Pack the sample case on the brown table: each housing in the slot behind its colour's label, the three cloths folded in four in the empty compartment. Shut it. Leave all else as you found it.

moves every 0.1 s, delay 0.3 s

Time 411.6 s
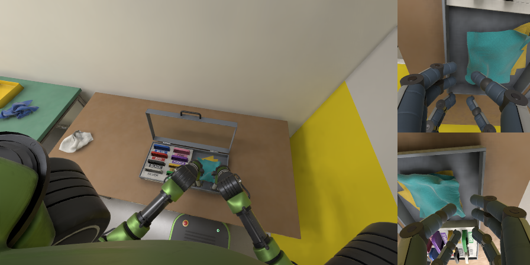C558 R514700304479597506483503402020t500481646i512518647m488518647e564648207 L496699307523597498519498598020t500519645i512482647m488482646e420646229

R500490500 L500490500
R500493500 L500493500
hold
hold
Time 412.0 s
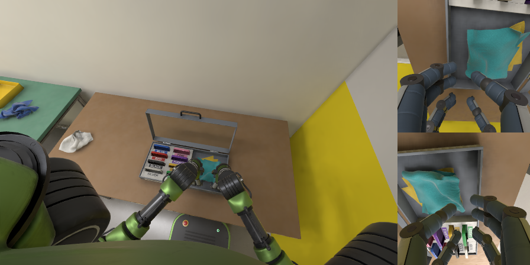C558 R514695304479598506483503402020t500481646i512518647m488518647e564648207 L496695307522597498519498598020t500519645i512482647m488482646e420646229

hold
hold
B500503500
B500509500
B500515500
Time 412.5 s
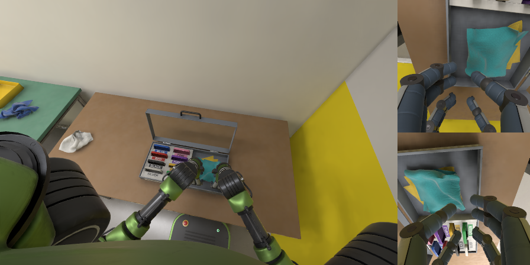C558 R514694304479598506483503402020t500481646i512518647m488518647e564648208 L496693307522597498519498598020t500519645i512482647m488482646e420646229

B500521500
R496500500 B500527500
B500533500
B501538500
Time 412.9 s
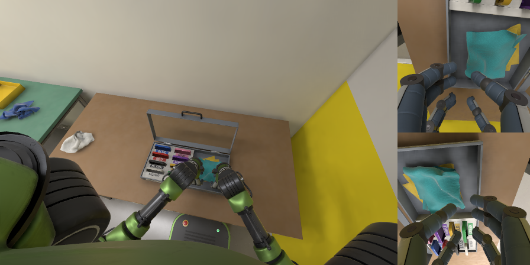C558 R513694304478597506483503402020t500481646i512518647m488518647e562648208 L495693307522598498519498598020t500519645i512482647m488482646e418646229

B501543499
B500548499
B500552500
B500555500
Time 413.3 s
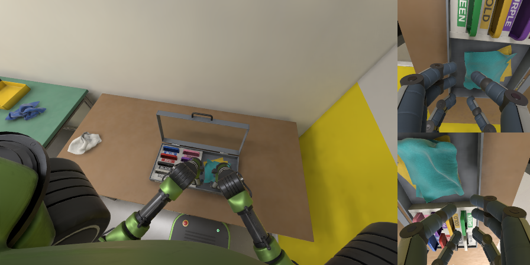C558 R513694304479597506483503402020t500481646i512518647m488518647e563648208 L495693307522597498519498598020t500519645i512482647m488482646e419646229

B501559500
B501562500
B500564500
B500566499
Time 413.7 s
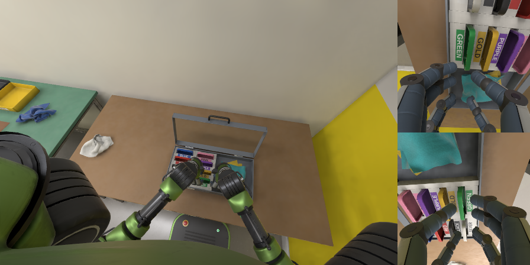C558 R513694304479597506483503402020t500481646i512518647m488518647e563648208 L495693307522597498519498598020t500519645i512482647m488482646e420646229

B501568499
B501568500
B500568500
B500568499
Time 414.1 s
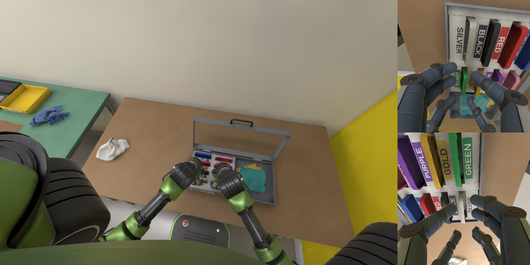C558 R513694304479597506483503402020t500481646i512518647m488518647e563648208 L495694307522597498519498598020t500519645i512482647m488482646e420646229

B501568499
B501566500
B500564500
B500561500
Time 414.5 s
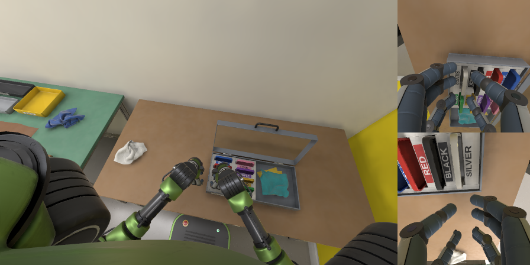C558 R514694304479598506483503402020t500481646i512518647m488518647e560648208 L496694307522597498519498598020t500519645i512482647m488482646e416646230

B500558500
B501555500
B501551499
B500547499
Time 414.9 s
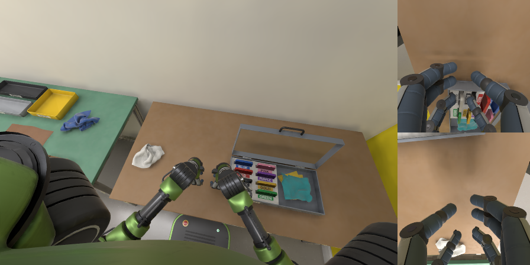C558 R514694304479598506483503402020t500481646i512518647m488518647e564648207 L496694307523597498519498598020t500519645i512482647m488482646e421646229

B500542500
B500537500
B500531500
B500526500
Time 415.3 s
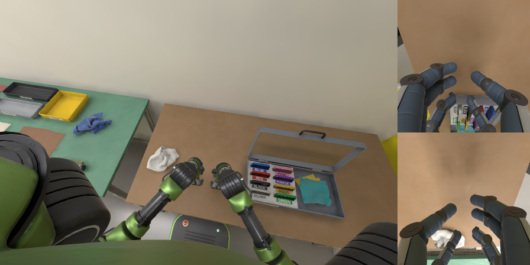C558 R514694304479598506483503402020t500481646i512518647m488518647e562648208 L496694307523597498519498598020t500519645i512482647m488482646e419646229

B501520500
B500514500
B500508500
hold
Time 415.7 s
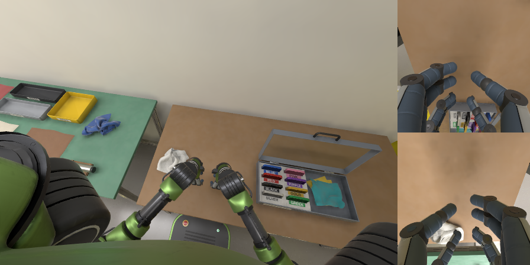C558 R514694304479598506483503402020t500481646i512518647m488518647e565648208 L496694307523597498519498598020t500519645i512482647m488482646e421646229

hold
hold
hold
hold
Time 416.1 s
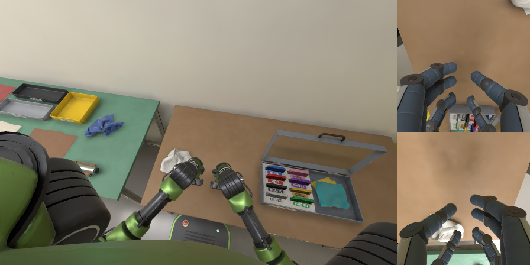C558 R514694304479598506483503402020t500481646i512518647m488518647e564648207 L496694307523597498519498598020t500519645i512482647m488482646e421646229

hold
R498499502t500494500i500507500m500506500 L495499502500498500500t500507500i500493500m500493500
R497499505500500499500t500485500i500515500m500514500 L490499504500496501500t500515500i500485500m500484500
R496498508t500478500i500522500m500522500 L486498507500494502500t500523500i500478500m500477500
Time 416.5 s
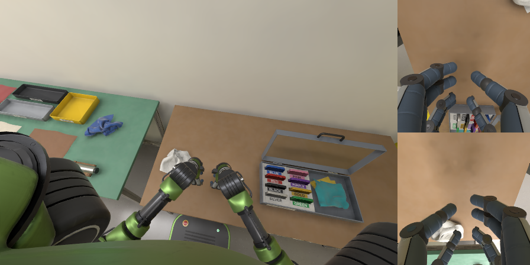C558 R513694304479597506483503402020t500481646i512518647m488518647e563648208 L495693307522597498519498598020t500519645i512482647m488482646e420646229

R495498510499501499500t500474500i500526500m500526500 L483498509499493503500t500526500i500474500m500473500
R494497512499501499500i500520500m500520500 L481498511499492503500i500480500
R493497513499501498500t500489499i500512499 L478498512499491503500
R493497514 L476497512499490503500
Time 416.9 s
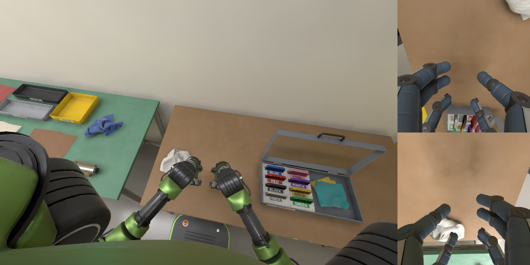C558 R513694305479598506483503402045t500468646i512530647m488530647e563649210 L493693308522598499515498599046t500533646i512469647m488469647e420646228

R492497515500501498500 L474497513499489503500
R492497517500501498500t500499500 L473497514499488504500
R491497517499501498500 L472497515500487504500
R491497518499501498500 L471497516500487504500
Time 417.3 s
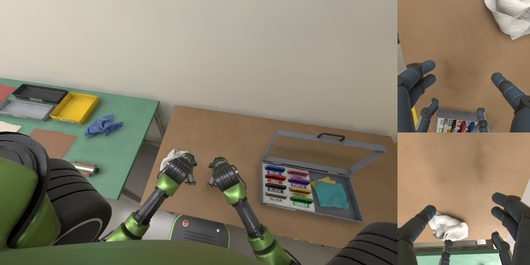C558 R510693310481598505482502402083t500449645i512550647m488549647e560650215 L485693312518598499504500600084t500551646i512450647m488450647e423646226

R491496518499501498500 L470497516499487504500
R491496518499501497500 L469496516499487504500
R491496518 L469496516499487505500
R491496518499501498500 L470496516499487505500
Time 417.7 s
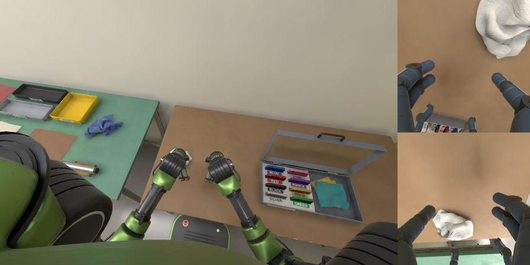C558 R507692317484599505480501402085t500448645i512550646m488550647e555652225 L474691319514599501487501599084t500551646i512450647m488450646e429647225

R491496517499501498500 L471497515499488505500
R491496517500501498500 L472497515499488504500
R492497516500501498500 L473497514499488504500
R493496515500501498500 L474497513499489504500
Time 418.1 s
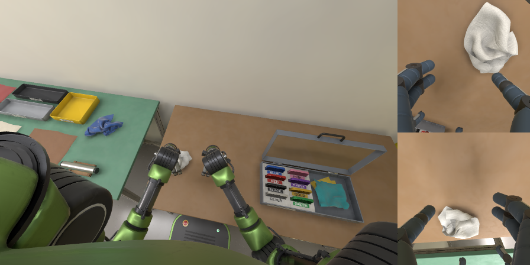C558 R504691323487599503480501402085t500448645i512550646m488550647e551652231 L464690324509600501473501596084t500551646i512450647m488450646e433648227

R493496514499501498500 L476497512500490504500
R494497512 L479497511500491503500
R494497511 L481497509500492503500
R495498509500500499500 L483498508499493502500
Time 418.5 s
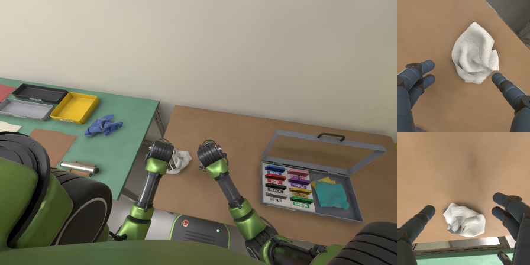C558 R501690329489599503478501402085t500448645i512550646m488550647e547652237 L454690329505600501459501591084t500551646i512450647m488450646e437649231

R496498507 L486498507499494502500
R498498504500500499500 L491498504
L496499501500498501500
R500499500
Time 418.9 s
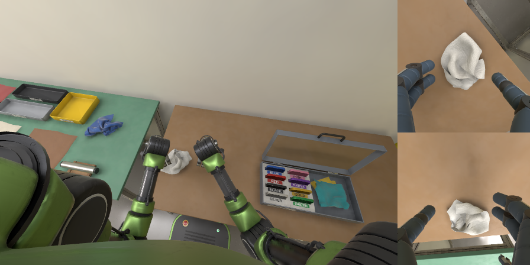C558 R499689333491600502478500402085t500448645i512550646m488550647e544651242 L447689333501600500450500587084t500551646i512450647m488450646e439650234

hold
hold
L501499499
hold
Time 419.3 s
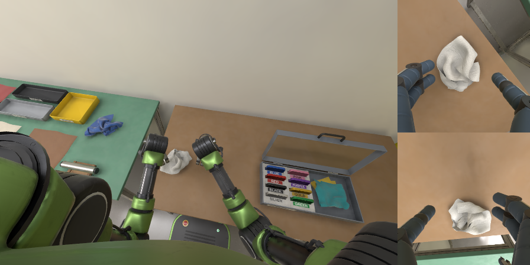C558 R498689335492600502478500402085t500448645i512550646m488550647e543651244 L444689334500600500447500585084t500551646i512450647m488450646e440651236

R502499498 L502499499
L502499499
L502499499
hold
R500500499
hold
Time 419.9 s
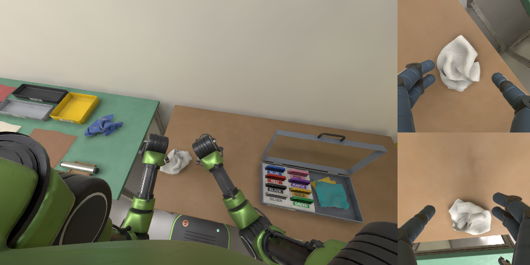C558 R499688335491600502478500402085t500448645i512550646m488550647e543651244 L445689334500600500447500585084t500551646i512450647m488450646e440651236

L500500500t500496500i500504500m500505500
L500502503500499500500
L501504508500498500500t500495500i500504500m500505500
L501507513500497500500t500495500i500504500m500505500
L501510516500496500500t500495500i500505500m500505500
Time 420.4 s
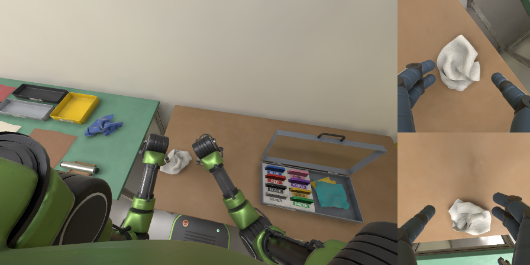C558 R499689335492600502478500402085t500448645i512550646m488550647e543651244 L445689335500600500447500585081t500550646i512451647m488452646e440651236

L501513518500495500500t500495500m500505500
L502516519500495500500t500495500i500508500m500505500
L502518518500494500500t500495500i500505500m500505500
L501519517500494500500t500495500i500508500m500505500
